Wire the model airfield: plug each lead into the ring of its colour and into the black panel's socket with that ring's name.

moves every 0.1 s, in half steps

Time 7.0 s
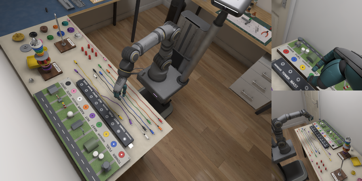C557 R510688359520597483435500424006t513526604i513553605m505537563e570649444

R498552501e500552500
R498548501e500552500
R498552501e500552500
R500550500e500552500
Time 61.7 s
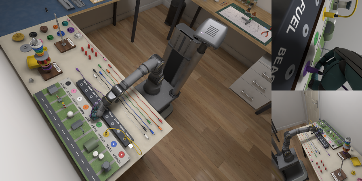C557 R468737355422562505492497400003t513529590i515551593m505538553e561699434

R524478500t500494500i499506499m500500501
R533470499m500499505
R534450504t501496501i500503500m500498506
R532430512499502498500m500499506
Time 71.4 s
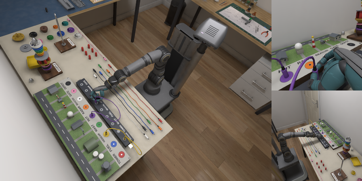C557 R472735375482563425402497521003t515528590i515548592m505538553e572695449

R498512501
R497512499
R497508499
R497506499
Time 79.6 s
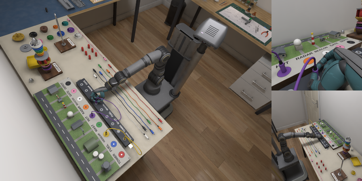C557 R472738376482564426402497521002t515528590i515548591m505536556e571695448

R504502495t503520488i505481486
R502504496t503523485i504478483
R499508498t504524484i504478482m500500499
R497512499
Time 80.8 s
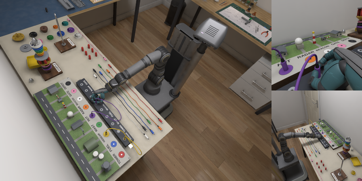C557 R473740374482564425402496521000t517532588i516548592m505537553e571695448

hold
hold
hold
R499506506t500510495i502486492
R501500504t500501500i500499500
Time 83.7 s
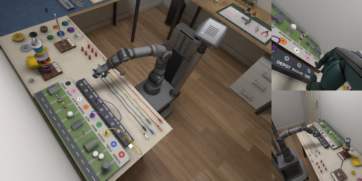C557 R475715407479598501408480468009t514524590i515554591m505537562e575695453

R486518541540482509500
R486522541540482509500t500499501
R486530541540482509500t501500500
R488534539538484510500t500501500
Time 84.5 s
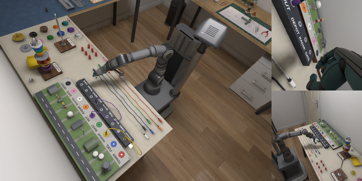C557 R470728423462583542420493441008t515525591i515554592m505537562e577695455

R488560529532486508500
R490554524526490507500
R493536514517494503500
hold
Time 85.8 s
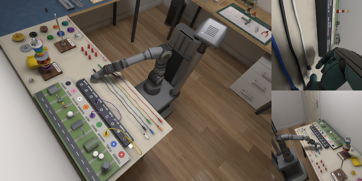C557 R463745432457574551423500436007t515525591i515554592m505537562e574695453

R495528503
R498516501
hold
hold
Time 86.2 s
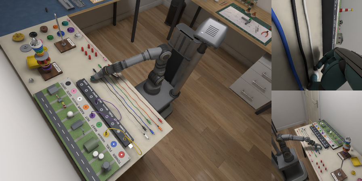C557 R463748432457574551423499436007t514525590i515554592m505537562e574695453

Rt501499500
Rt501504500i501495500
hold
Ri501495500
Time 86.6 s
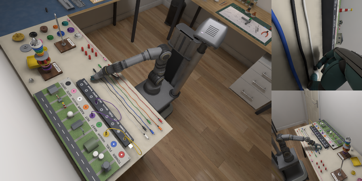C557 R463748432457574551423499436005t514527590i515553592m505537562e574695453

Rt500502500i501495500
Ri501494500
Rt500497500
Rt500500499i500497498
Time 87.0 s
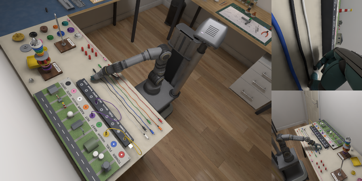C557 R463748432456574551424499436003t514528591i515550593m505537562e574695453

Rt501504498i501495497m500500498
Ri501495497m500500497
hold
Rm500500497
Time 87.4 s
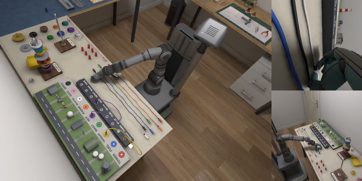C557 R463748432457574551423499436002t514528590i515549591m505537559e574695453

hold
Rm500500497
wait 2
R500486500499500498500t501506497i501493497m500500498
R499468498496502498500t501508497i501492497m500500498
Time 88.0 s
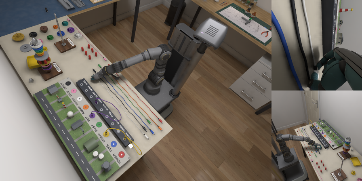C557 R463748432457575551423500436002t515529590i515549591m505537555e574695453

R496448493488504496500m500500498
R495444489478508493500t501505498i501494498m500501498
R493444486472510490500t501503498i501496498
R492444484465512487500m500501500
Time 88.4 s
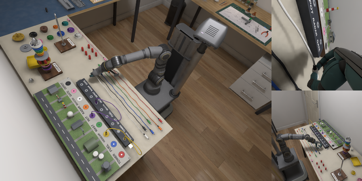C557 R462738430463583542420495440002t515528590i515549592m505538553e574695453

R491446480462514487500
R490448475461514488500m500500501
R489454469461514488500
R488456467459514486500
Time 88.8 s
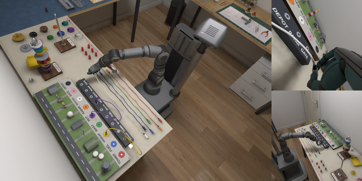C557 R461730426471592526415488448002t515528590i516549592m505538554e571695451

R486462461459514486500
R485466460459514486500
R485470457461514488500
R484472455461514488500
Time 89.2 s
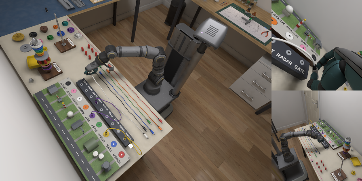C557 R459724417481598502410484460002t515528590i516549592m505538554e566696447

R485474452459514486500
R484476451459514486500t500504499
R484478451458514487500t500505499i501496498
R485478450459514489500t500506498i501495497m500500499
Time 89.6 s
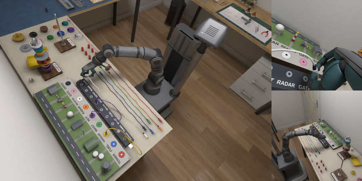C557 R456719408488597479405483473002t515528590i516549592m505538554e561698443

R485478450461514488500t500507497i501494497
R485478450459514486500i501493496
R484480451459514486500t501508496i501492496
R485482452458514487500
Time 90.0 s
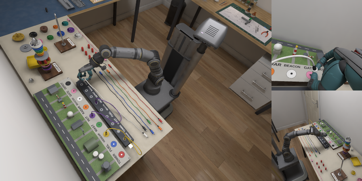C557 R454715398493590457402485485002t515528590i515549592m505538553e557699441

R485488452459514486500t501509496
R483496453461514488500
R480512453459516486500t501508497
R480526456461516488500t501505498i501495497
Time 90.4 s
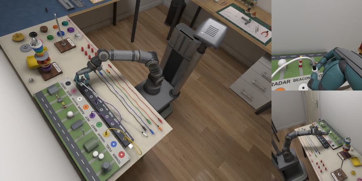C557 R451715389495577437400491497002t515529590i515549592m505538553e554700439

R478546460461514488500t501504498i501496498
R478564464463512489500t500504498
R478574471469510490500m500500501
R482572476476510492500
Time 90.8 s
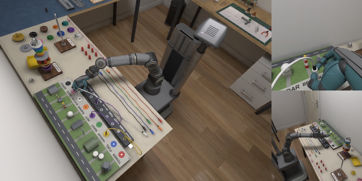C557 R447725382494562422400498506002t515528590i516549592m505538553e552701439

R487562487485506496500
R493550493492504498500
R497530499
hold
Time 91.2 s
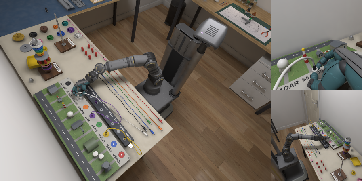C557 R446733381493558419400499508002t515528590i516549592m505538554e551702438

R500502500
hold
hold
hold
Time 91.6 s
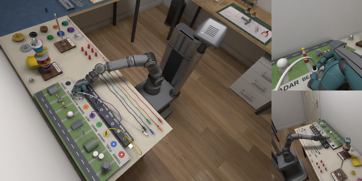C557 R446733381493558419400499508002t515528590i516549592m505538554e551702438

hold
hold
R500504500504500499500
R500508500507500500500
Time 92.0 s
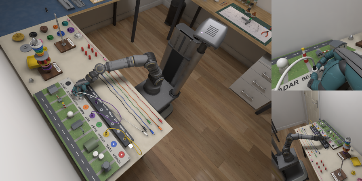C557 R446734381493559420400499508002t515528590i516549592m505538554e551702438

R500512500508500502500
R500514500506500501500
R500514500
R500512500
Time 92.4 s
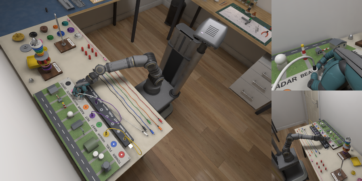C557 R446736381493562422400498508002t515528590i516549592m505538554e551702438

R498508501
R497506499
R497506499
R498506501t501505498i501495498
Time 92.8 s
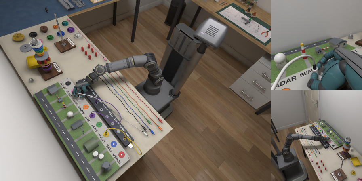C557 R446737381493562422400498508002t515528590i516549592m505538554e551702438

R501506502i501494497m500500499
R503506501t501507497
R503506498t500508497i500493497
R502506496i501492496
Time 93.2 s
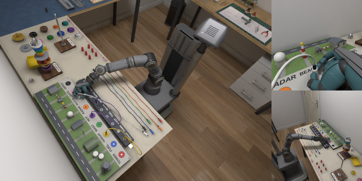C557 R446738381493562422400498508002t515528590i515549592m505538553e551702438

R499506496t500509496
R498506497
hold
hold
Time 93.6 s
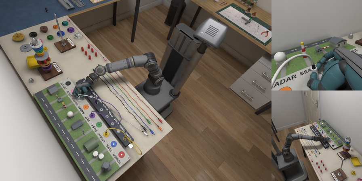C557 R446738381493562422400498508002t515529590i516549592m505538553e551702438

Ri501491495
R500506500t500510495
R503506501
R501506502
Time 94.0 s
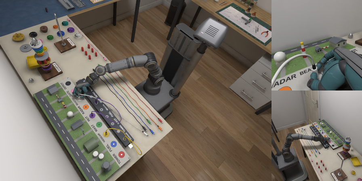C557 R447738381492562422400498508002t515529590i515549592m505538553e551702438

R499504503
R496504501
R494504499
R495504496
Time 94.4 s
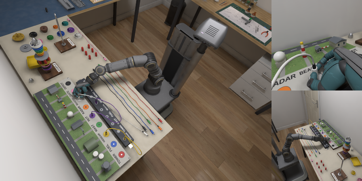C557 R446738381493562422400498508002t516529590i515549592m505538553e551702438

R499504496
R501504497
R502504499
hold
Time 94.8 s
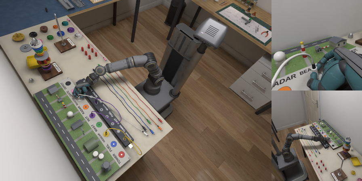C557 R446738381492562422400498508002t516529590i515549592m505538553e551702438

R500504500
hold
hold
R503508501t501515492i503486491
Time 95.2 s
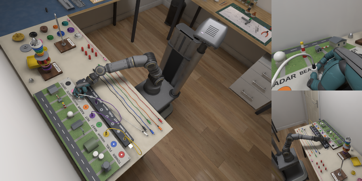C557 R446738381493562422400498508002t516529590i515549592m505538553e551702438

R504510499t501520487i504481486
R503512501t502521487
R500514500
R497516499
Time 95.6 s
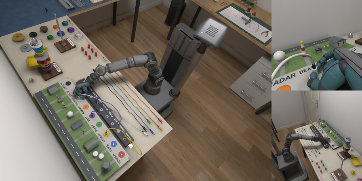C557 R447739381492561421400498508002t516529590i516549592m505538553e551702439

R493516497i504480486
R497514495502500499500
R501512494
R505514497
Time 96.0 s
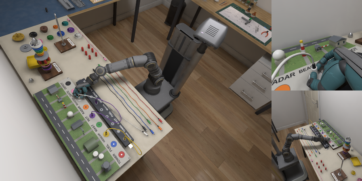C557 R446740381492562422400498508002t516529591i515549592m505538553e551702438

R508516497
R506516498
R502518499
hold
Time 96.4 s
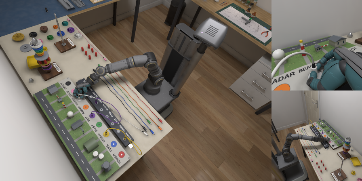C557 R447740381492562422400497508001t517530591i515549592m505538553e551702439

R501518497
R499518496
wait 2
R499508496t500516491i503484490
R499500496t500506497i501494497
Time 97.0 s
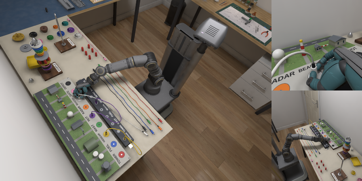C557 R447740382492562422400498508001t518530591i516549592m505538553e551702438

R499498496t500499500i500501500
R501496497t500498500
R501492504t500498500i500502500
R502488513t500497500i499503500
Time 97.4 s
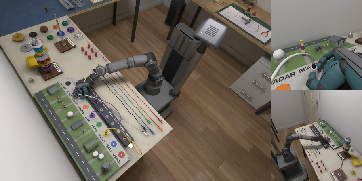C557 R447739382493562422400498508004t518528591i515551592m505538553e551702438

R502480525t499495500i499506500m500500501
R503472534t498496500m500499505
R506450534500498500500i500503500m500500505
R514430532t498499500m500500505
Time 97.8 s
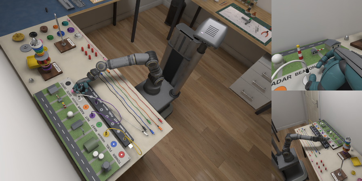C557 R448733387493562422400498508011t516524590i514556592m505537557e553700440

R523406528502496499500m500500505
R533392524503496501500
R556398508503494501500
R580418490504490499500m500500501
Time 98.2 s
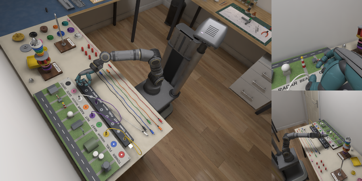C557 R455716390495563423400498505011t515523590i515556592m505537562e558698443

R602448465504486499500
R611474450507486500500
R617492441507484500500
R619498437507484500500
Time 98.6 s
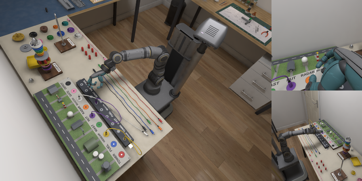C557 R475711381501566425400498496011t515523591i515556592m505537562e570695449

R619500437507484500500
R616498436507486500500
R616498436507484500500
R616498436507484500500
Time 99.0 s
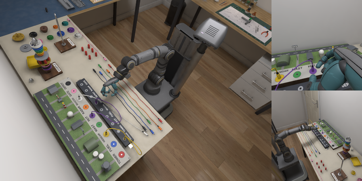C557 R493711371507569428401498488011t515523591i515556592m505537562e579695455

R617500438507484500500
R617500438506484498500
R617500438506484498500
R616502436506486498500
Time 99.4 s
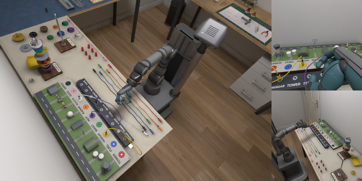C557 R517711359515572432402499478011t515523591i515556592m505537562e584696458

R612516437506486501500
R607532437506484501500
R596558442506484501500
R584578446506486498500
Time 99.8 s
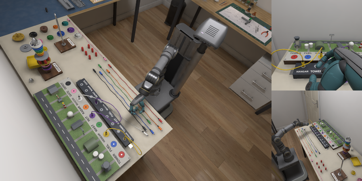C557 R536718348520574436405499469011t515523591i515556592m505537562e586696457

R570594453506488498500
R557598459504488499500
R545590467504490499500
R535576474503492501500
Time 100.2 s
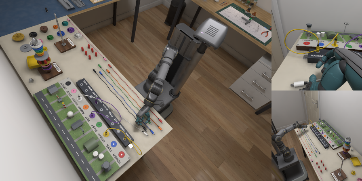C557 R545732342524576440407500464011t515523591i515556592m505537562e586696455

R522546485
R510522493
hold
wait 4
R496498501
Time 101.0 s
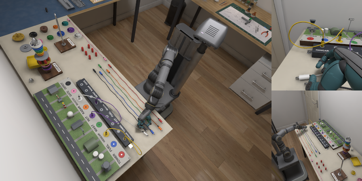C557 R548738340525577440408500462011t515523591i515556592m505537562e585695454

hold
hold
R498500501
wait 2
R503514486
